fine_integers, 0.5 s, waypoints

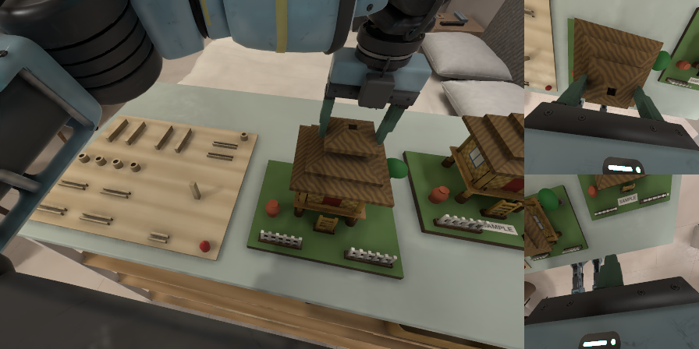R 418 -348 281, -1 0 -100, -1 -100 0, 0. L 511 -71 212, 2 0 -100, -1 -100 0, 81. Base. Head 11 51. Camera 197 15 460, 61 13 -78, 20 -98 0
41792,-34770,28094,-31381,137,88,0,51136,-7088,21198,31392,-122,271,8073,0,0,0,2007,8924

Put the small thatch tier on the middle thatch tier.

41786,-34747,28065,-31243,124,15,7,51136,-7088,20198,31449,-40,198,7073,-14,50,-2,2002,8923
